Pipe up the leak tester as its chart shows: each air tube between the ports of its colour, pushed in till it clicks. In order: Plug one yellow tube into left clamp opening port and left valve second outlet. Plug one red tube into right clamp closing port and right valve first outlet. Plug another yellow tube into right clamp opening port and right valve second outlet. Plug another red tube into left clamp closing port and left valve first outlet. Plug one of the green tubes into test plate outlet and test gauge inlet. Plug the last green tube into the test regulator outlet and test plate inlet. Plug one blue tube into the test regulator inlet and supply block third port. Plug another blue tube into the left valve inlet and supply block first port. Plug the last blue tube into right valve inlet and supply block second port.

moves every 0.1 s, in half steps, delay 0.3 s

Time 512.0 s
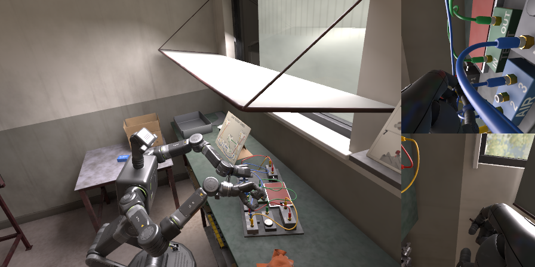C525 R547684450563545437577472558014t517527606i517567608m506543574r490541567l478539560e437688426 L541730566513568572402500518001t519466606i520444608m506455563r490456555l478458550e473683605

R536522530
R524514521
hold
R501500506
hold
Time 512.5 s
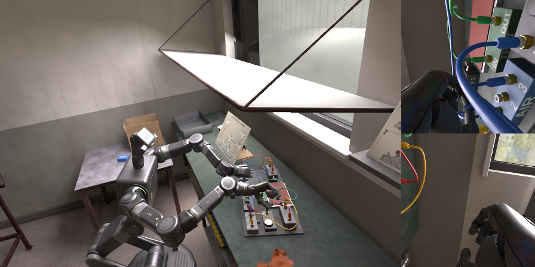C525 R561692460563544436577473558014t517527606i517567608m506543574r490541567l478539560e448691435 L541730566513568572402500518001t519466606i520444608m506455563r490456555l478458550e473683605

hold
L499500502
L499506502
L499512502
L499516502
L498514500
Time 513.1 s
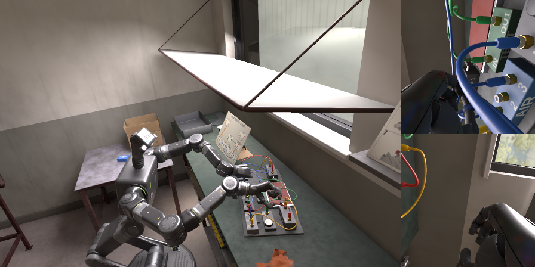C525 R562693460563544436577473558014t517527606i517567608m506543574r490541567l478539560e448691436 L541730566513568572402500518001t519466606i520444608m506455563r490456555l478458550e473683605

L496508501
hold
Lt502491495l500500501
L499498502
hold
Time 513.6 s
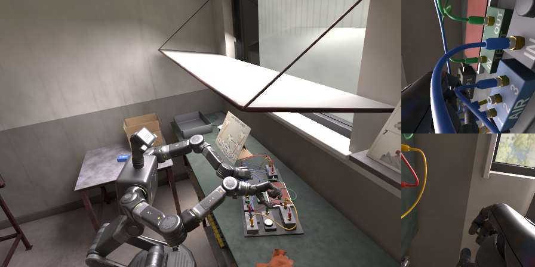C525 R562693461563544436577473558014t517527606i517567608m506543574r490541567l478539560e448691436 L540733566514568572402500518001t519466606i520444608m506455563r490456555l478458550e473685604

hold
L501500506
L504502507
L504500507
hold
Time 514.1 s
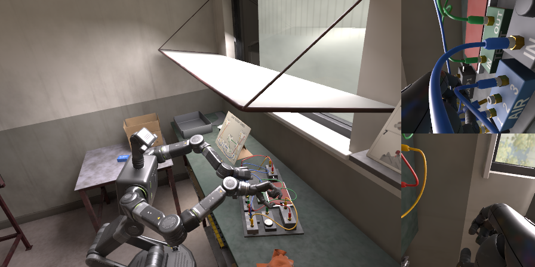C525 R562693460563544436577473558014t517527606i517567608m506543574r490541567l478539560e448691436 L541733566514568572402500518001t520466606i520444608m506455563r490456555l478458551e473685604

hold
L497498503
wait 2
L497502505
L497504505
L497508505
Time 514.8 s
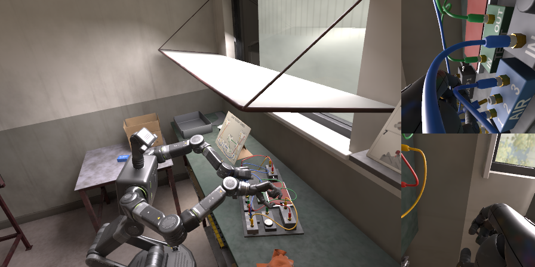C525 R562693460563544436577473558014t517527606i517567608m506543574r490541567l478539560e448691436 L541734567514568572402500518001t520466606i520444608m506455563r490456555l478458551e473685605

L497508503
L495504497
L494498491
L495498487
L494498485e500496482
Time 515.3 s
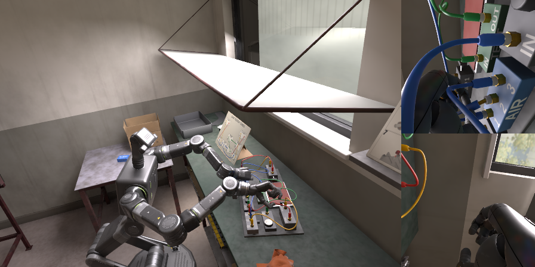C525 R562693461563544436577473558014t517527606i517567608m506543574r490541567l478539560e448691436 L541735567514568572402500518001t520466606i520444608m506455563r490456555l478458551e473686605

L494500485t501490494i500511493
L492502485
L496502493t502487493i503512492
Lt501484492i504516490
Lt501482490i504518488
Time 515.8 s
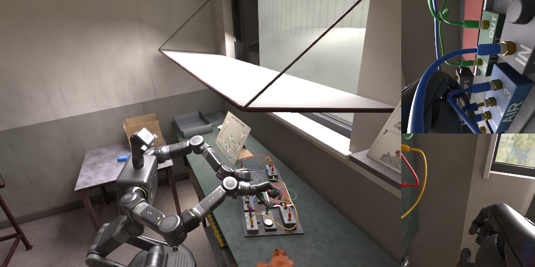C525 R562693460563544436577473558014t517527606i517567608m506543574r490541567l478539560e448692436 L540735563513568572402500518001t519466606i518443608m506455563r490456555l478458551e473686602

Lt501480488i504520486
Lt502478486i505522484
hold
hold
hold
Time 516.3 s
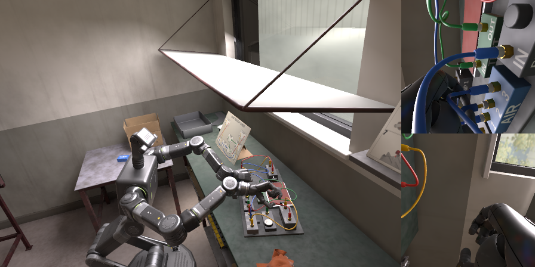C525 R562693460563544436577473558014t517527606i517567608m506543574r490541567l478539560e448692436 L540736563513568572402500518001t519465606i519443609m506455563r490456555l478458551e473686602

hold
hold
hold
L498500499
L498502499
L496508499
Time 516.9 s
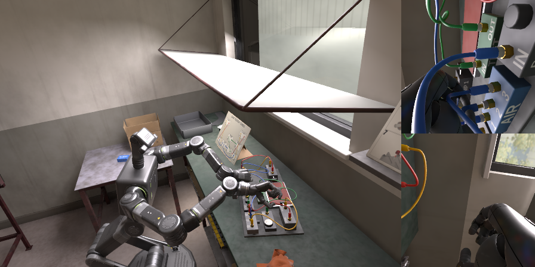C525 R562693460563544436577473558014t517527606i517567608m506543574r490541567l478539560e448692436 L540735563514568572402500518001t519465607i518444609m506455563r490456555l478458551e473686602

L496514499
L496522499
L496524501
L494528501
L495530503
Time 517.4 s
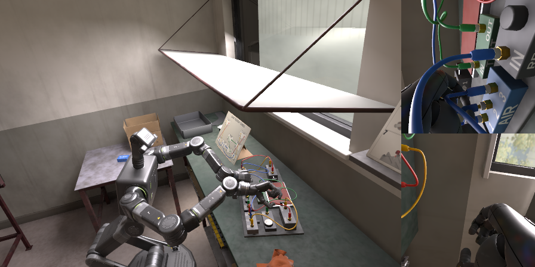C525 R562693461563544436577473558014t517527606i517567608m506543574r490541567l478539560e448692436 L540737562514568572402501518001t518465607i518443609m506455563r490456555l478458551e473687601

L497526503
L499520502
hold
hold
hold
